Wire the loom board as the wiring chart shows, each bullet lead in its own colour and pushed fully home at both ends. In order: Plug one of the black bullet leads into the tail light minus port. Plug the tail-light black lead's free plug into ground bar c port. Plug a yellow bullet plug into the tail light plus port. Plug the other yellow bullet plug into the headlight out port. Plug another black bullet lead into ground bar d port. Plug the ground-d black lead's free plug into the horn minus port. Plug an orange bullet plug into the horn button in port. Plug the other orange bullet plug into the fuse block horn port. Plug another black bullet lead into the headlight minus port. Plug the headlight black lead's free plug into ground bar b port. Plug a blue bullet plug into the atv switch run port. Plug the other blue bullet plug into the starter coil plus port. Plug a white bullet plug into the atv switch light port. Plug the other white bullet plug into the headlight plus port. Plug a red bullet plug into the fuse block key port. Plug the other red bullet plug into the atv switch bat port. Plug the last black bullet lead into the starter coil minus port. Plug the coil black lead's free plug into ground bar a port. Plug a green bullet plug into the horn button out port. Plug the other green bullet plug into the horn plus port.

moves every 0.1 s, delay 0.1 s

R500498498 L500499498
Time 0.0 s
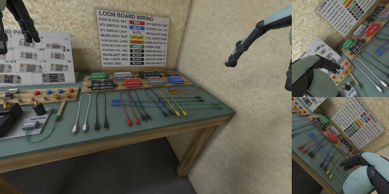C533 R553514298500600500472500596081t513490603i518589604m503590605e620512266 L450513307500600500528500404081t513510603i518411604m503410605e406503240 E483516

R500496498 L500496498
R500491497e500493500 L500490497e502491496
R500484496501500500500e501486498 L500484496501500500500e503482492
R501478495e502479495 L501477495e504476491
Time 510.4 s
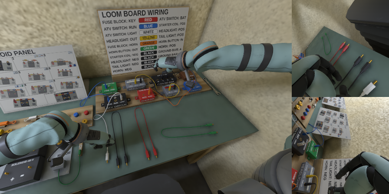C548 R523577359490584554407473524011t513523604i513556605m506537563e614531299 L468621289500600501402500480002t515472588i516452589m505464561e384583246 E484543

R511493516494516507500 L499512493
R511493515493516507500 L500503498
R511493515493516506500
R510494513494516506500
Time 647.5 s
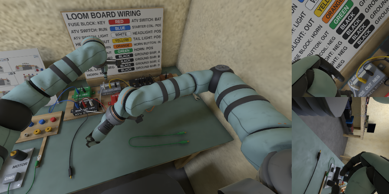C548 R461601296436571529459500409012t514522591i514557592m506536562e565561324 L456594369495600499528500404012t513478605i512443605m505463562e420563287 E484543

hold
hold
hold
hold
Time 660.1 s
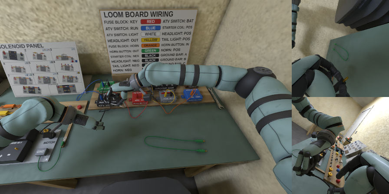C548 R473593325461590481408464516012t513522604i513556605m506536562e582556312 L458613311524590537406512531000t514471590i516453591m505462553e380583250 E495543

R499499510485511500500 L510491522511513497500
R498500508486511500500 L509492520511513497500
R498500506486511499500 L507494517512513498500
R498502505486511499500 L506496514512514498500
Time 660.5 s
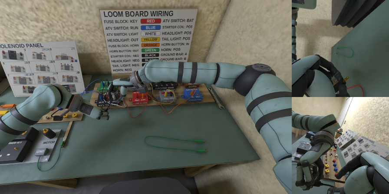C548 R472592329458585467412471538012t513522604i513556605m506536562e580553312 L463609322536581546415509552000t514471590i516453591m505462553e386586259 E495543

R496504503488509499500 L504499509511514498500
R495507501490507499500 L502500505510512498500
R496505500494505500500 L501499502506507498500
R499501499498502500500
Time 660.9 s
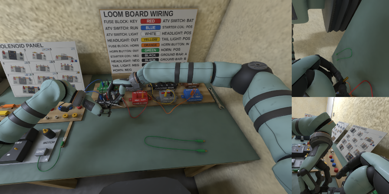C548 R470595331454578458418482555012t513522604i513556605m506536562e578553313 L465608327549572550428501569000t514471590i516453591m505462553e390589263 E495543

L501499499501500500500
hold
L501498499
R500500499 L501498499499499500500t504481488i503516489
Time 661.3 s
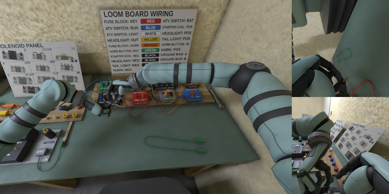C548 R470595331454577457419483556012t513522604i513556605m506536562e577553313 L465609327550570550429500571000t514471590i516453591m505462553e390590263 E495543

R497507497 L501498499497495498500
R494513495 L501498499496491496500
R494514494 L500499499497493497500
R495511495
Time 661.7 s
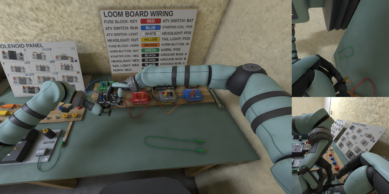C548 R468599330454577457419483556012t513522604i513556605m506536562e576555313 L465608327549571551424505565000t515471590i516453591m505462553e390591261 E495543

R496508495 L501498499500500499500
R497506495m499500501
hold
R500500498
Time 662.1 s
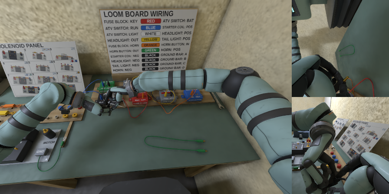C548 R466603329454577457419483556012t513522604i513556605m506536561e574557313 L465608327549570551423507564000t515471590i516453591m505462553e390591261 E495543

hold
Rm500501501
hold
hold
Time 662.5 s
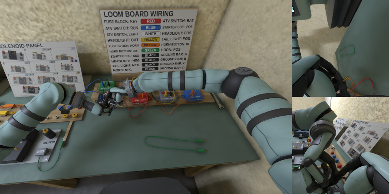C548 R466603328454577457419483556011t513522604i513556605m505536562e573557314 L465608327549570552423507564000t515471590i516453591m505462553e390591261 E495543

Rm500500502
hold
hold
hold
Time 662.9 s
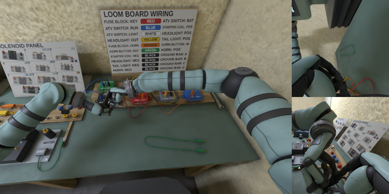C548 R466603328454577457419483556012t513522604i513556605m505537563e573557314 L465608327549570552423507564000t515471590i516453591m505462553e390591261 E495543

hold
hold
R499498497t500501500i500498500m500501500
R497498497t500504500i500495500m500500499
hold
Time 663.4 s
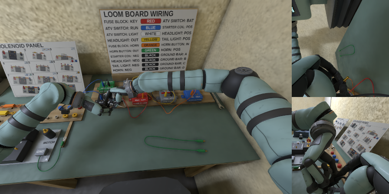C548 R465603328454577457419483556012t513522604i513556605m505536563e573557314 L465608327549570552423507564000t515471590i516453591m505462553e390591261 E495543

R499499498t500504500i500495500
Rt500504500i500495500
Ri500495500
Rt500504500i500497500
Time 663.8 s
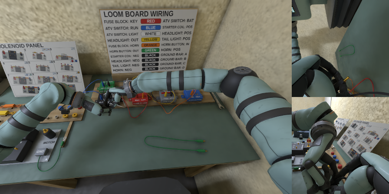C548 R465603328454577457419483556005t512526604i513551606m505536561e573557314 L465608327549570552423507564000t515471590i516453591m505462553e390591261 E495543

Rt500504500i500500499
Rt500501500i500498499
Rt501504499i501492498
Rt501508497i502487496m500500498
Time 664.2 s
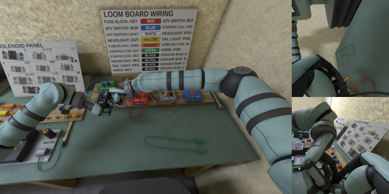C548 R465603328454577457419483556002t512528605i513550606m505536561e573557314 L465608327549570552423507564000t515471590i516453591m505462553e390591261 E495543

Rt502512496i503485495m500500497
hold
Ri502486495m500500497
hold
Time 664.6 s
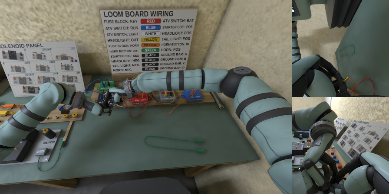C548 R465603328454577457419483556001t513529604i515548606m505536559e572557314 L465608327549570552423507564000t515471590i516453591m505462553e390591261 E495543

Rt501511496m500500497
hold
hold
Rm500500498
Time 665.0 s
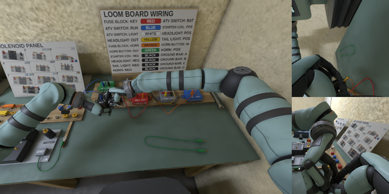C548 R465603328454577457419483556001t512529604i513548606m505537556e572557314 L465608327549570552423507564000t515471590i516453591m505462553e390591261 E495543

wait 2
Rm500501498
Lt502482489i503516490
Lt501491495i501508496
R501498498 Lt500501500i500501500
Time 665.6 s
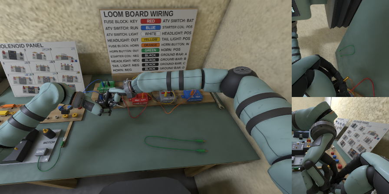C548 R465603328454577457419483556001t512529604i513548606m505537553e572557314 L465608327549570552423507564000t515471590i516453591m505462553e390591261 E495543

Li500499500
Lt500501500i500499500
Lt500502499i500499499
Lt500503499i500498499
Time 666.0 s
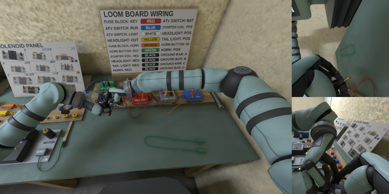C548 R465603328454577457419483556001t512529604i513547606m505538553e572557314 L465608327549570552423507564003t515473590i515451591m505462553e390591261 E495543

Lt500508501i499492499m500501504
Lt500505501i499491500m500500505
Lt500503501m500500505
Li500498501m500500505
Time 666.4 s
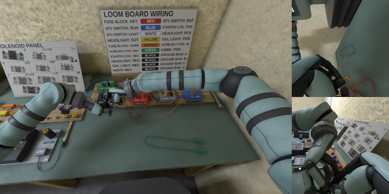C548 R465603328454577457419483556001t512528604i513547605m505538553e572557314 L465608327549570551423507564012t515478590i515445591m505463556e390591261 E495543

Lm500500504
Lm500501504
Li500501500m500500502
Lm500500502
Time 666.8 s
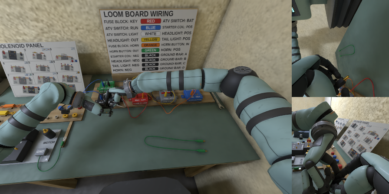C548 R465603328454577457419483556002t512528604i513547605m505538553e572557314 L465608327549570551423507564013t515479591i515443591m506463561e390591261 E495543

R504494502501501499500 L498498496
R508487507503501497500e502482501 L493498491m499500502
R515483514505502493500 L487496486m500500501
R522482523508504490500 L481494481
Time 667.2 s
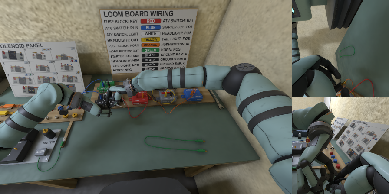C548 R466601330455579459419483557002t512528604i513547605m505538553e573553314 L463608325549570552423507564013t515479591i515443591m505463562e388591259 E495543

R527483530509504489500 L474491477
R530487533509504489500 L469489476m500500499
R532491534508504489500 L467487477
R532494536508504490500 L466486478
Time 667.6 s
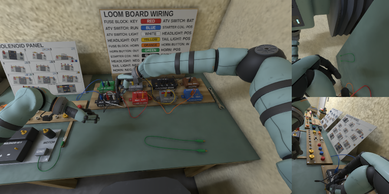C548 R477595343466590472421489560002t512528604i513547605m505538553e576540313 L452605317549570552423507563013t515479591i515443591m505463563e381586248 E495543

R531497536507503491500 L476488484
R531498536507503491500e501496499 L490494492
R532501536507504491500t502513496
R532503536508504491500
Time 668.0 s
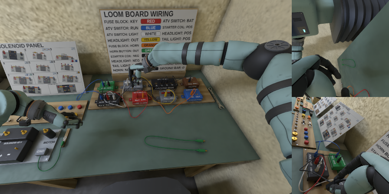C548 R491594360478596483422494563002t512528604i513547605m505538553e579538313 L441601310549570552423507564013t515479591i515443591m505463562e376581238 E495543

R531505535508503491500
R530507534508503490500
R530510533508504490500
R529514533509504490500
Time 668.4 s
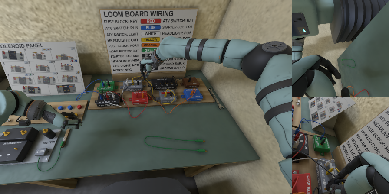C548 R505597376491599495425497566002t512528604i513547605m505538553e578539313 L441601310549570551423507564013t515479591i515443591m505463562e376581238 E495543

R527519531508504490500 L501498499
R524525528507504492500
R518527521505502495500
R512526511
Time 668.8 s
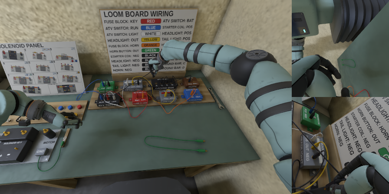C548 R517606390505600505429500570001t512528604i513547605m505538553e574546314 L441601310549570551423507564013t515479591i515443591m505463562e376580238 E495543

R507519504e491513501
Re494504500
hold
hold
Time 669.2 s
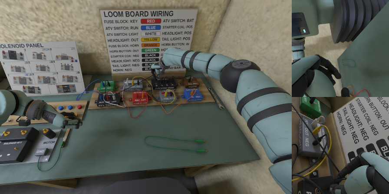C548 R520615394507600507429500570001t512528604i513547605m505538553e571552314 L441601310549570551423507564013t515479591i515443591m505463562e376581238 E495543

R502499499
R502499499501500505500
R503500499502500510500
R504500499502500512500
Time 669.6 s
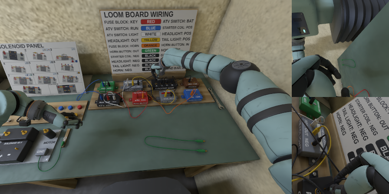C548 R520615394504600508429498570001t512528604i513547605m505538553e572553314 L441601310549570551423507564013t515479591i515443591m505463562e376581238 E495543

R505500498501500511500
R503502499501500507500
R501503499
R501503498
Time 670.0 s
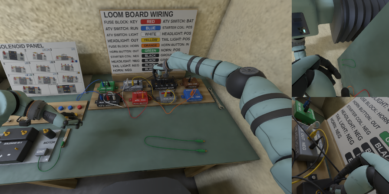C548 R521616394490599510430486570001t512528604i513547605m505538553e577557313 L441601310549570551423507564013t515479591i515443591m505463562e376581238 E495543

R503501497
R505500495500500501500
R505499493
R504498495
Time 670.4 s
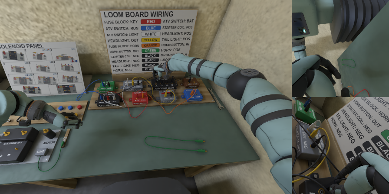C548 R522617393490599510430486570001t512528604i513547605m505538553e579558313 L441601310549570551423507564013t515479591i515443591m505463562e376581238 E495543

hold
hold
hold
hold
hold
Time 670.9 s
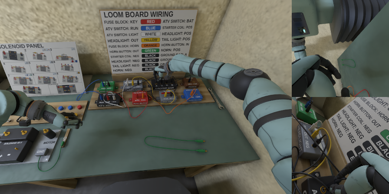C548 R522617393489599510430485570001t512528604i513547605m505538553e580557312 L441601310549570551423507564013t515479591i515443591m505463562e376581238 E495543

R501499498
hold
R501500498
R501502499
R501503499
R501503499
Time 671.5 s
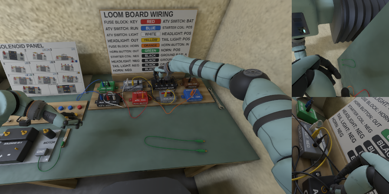C548 R522618393489599510430485570001t512528604i513547605m505538553e580558312 L441601310549570551423507564013t515479591i515443591m505463562e376581238 E495543

R501503499
hold
hold
R501504498t502515495i503484493
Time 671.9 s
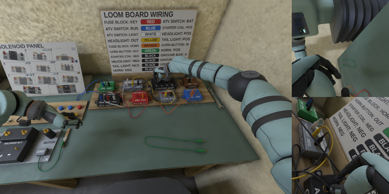C548 R522620393489599510430485570001t512528604i513547605m505538553e579559313 L441601310549570551423507564013t515479591i515443591m505463562e376581239 E495543

R501507498t503525489i505475487m500500501
R501509498t505530485i507470482
R501511499
R501509499
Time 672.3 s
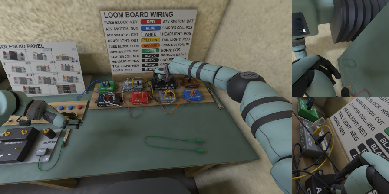C548 R522621393489599510430485570000t510530604i514547605m505538553e579561313 L441601310549570552423507564013t515479591i515443591m505463562e376581239 E495543

R502506499m500500499
R502501500
R501496500
R501495499
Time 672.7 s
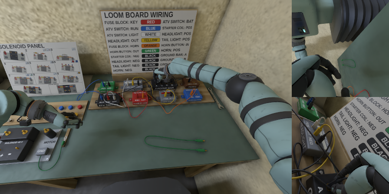C548 R522621393489599510430485570000t510530603i514547605m505538553e579561313 L441601311549570552423507564013t515479591i515443591m505463562e376581240 E495543

R501495499
hold
hold
hold
